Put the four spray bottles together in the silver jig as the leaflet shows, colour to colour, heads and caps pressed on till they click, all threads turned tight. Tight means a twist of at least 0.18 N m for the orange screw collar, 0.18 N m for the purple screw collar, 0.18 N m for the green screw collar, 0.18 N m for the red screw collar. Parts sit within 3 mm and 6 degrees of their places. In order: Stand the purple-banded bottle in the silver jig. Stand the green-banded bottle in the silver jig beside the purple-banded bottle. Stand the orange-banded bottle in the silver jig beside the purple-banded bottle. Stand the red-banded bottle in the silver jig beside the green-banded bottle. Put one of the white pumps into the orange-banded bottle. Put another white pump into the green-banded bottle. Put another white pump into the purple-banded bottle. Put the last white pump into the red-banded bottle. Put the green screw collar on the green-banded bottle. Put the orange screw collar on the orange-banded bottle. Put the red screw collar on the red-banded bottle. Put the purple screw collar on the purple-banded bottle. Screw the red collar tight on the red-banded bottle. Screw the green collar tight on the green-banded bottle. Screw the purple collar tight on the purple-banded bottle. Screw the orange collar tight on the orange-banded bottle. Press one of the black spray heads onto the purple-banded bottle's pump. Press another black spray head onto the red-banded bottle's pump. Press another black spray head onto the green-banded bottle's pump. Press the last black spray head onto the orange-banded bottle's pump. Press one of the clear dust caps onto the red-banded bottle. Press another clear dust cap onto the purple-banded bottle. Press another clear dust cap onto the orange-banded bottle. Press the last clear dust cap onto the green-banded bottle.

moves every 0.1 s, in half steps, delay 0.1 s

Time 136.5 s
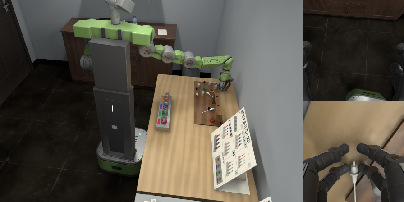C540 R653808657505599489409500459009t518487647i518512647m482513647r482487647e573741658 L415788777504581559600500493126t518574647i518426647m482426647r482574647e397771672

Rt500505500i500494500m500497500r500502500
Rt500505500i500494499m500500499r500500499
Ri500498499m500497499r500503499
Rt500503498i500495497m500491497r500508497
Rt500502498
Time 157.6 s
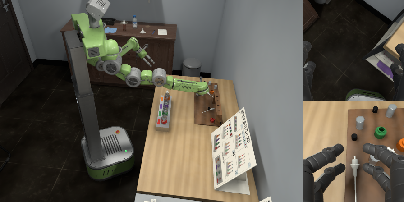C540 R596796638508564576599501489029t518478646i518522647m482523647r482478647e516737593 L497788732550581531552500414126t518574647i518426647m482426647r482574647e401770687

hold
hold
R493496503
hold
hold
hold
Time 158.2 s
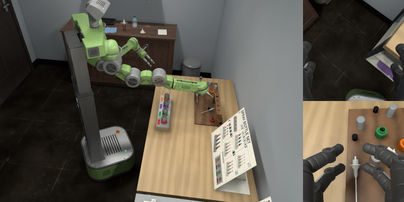C540 R596796638508564576599501489029t518478646i518522647m482523647r482478647e515737593 L497788732550581531552500414126t518574647i518426647m482426647r482574647e401770687

R497510498e500516500 Le502498501
R498524496
R497532498
R497528501
R494526501
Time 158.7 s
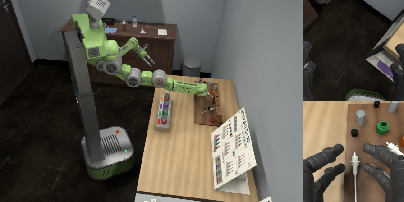C540 R596802638508564577599501489029t518478646i518522647m482523647r482478647e516741593 L497788732550581531552500414126t518574647i518426647m482426647r482574647e401770687

R496514500
R496506500
R496502500
hold
Rt500502500i500496500m500497500r500503500
Rt500504500i500494500m500494500r500505500
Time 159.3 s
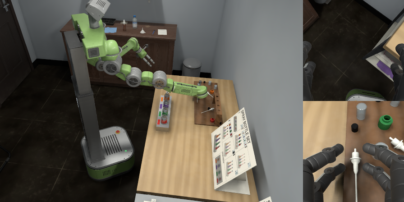C540 R596805638508564576599501489029t518478646i518522647m482523647r482478647e516742593 L497788732550581531552500414126t518574647i518426647m482426647r482574647e401770687

Rt500504500r500505500
Rt500504500i500494500m500494500r500505500
Rt500504500i500494500m500494500r500505500
Rt500504500i500494500m500494500r500505500
Rt500504501i500494500m500494500r500505500
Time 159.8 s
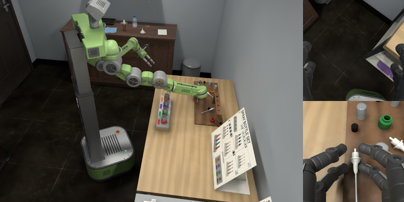C540 R596805638508564576599501489013t518484646i518513647m482514647r482485647e516742593 L497788732550581531552500414126t518574647i518426647m482426647r482574647e401770687

Rt500504501i500494500m500494500r500506500
Rt500505500i500494500m500494500r500506500
Rt500506499i500495499m500499499r500501499
Rt500506499m500499499r500500499
Rt500505500
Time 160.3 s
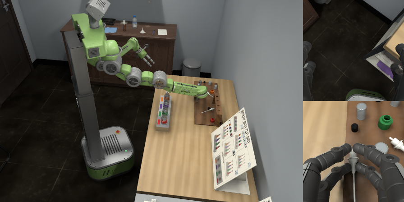C540 R595805638508564576599501489000t518491647i518506647m482510647r482488647e516742593 L497788732550581531552500414126t518574647i518426647m482426647r482574647e401770687

Rt500502499i500495498m500492498r500507498
Rt500502498i500494497m500492497r500509497
Rt500503498i500492497m500491497
Rm500492497
Rt500503499i500494498
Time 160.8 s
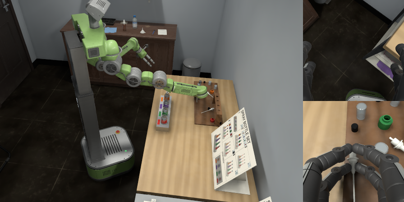C540 R596805638508564576599501489000t518492646i518505646m482509647r482489647e516742593 L497788732550581531552500414126t518574647i518426647m482426647r482574647e401770687

hold
hold
R497490501
R497480501e496504500
R497464501e490510501
R497454501e490510501
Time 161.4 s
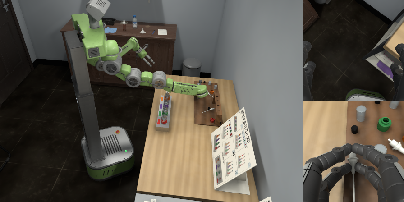C540 R596801638508564576599501489000t518492647i518504647m482509647r482489647e515743593 L497788732550581531552500414126t518574647i518426647m482426647r482574647e401770687

R496460502e494506501
R494474501e497504501
R497486501t500503498i500495497
hold
R497496501i500495498
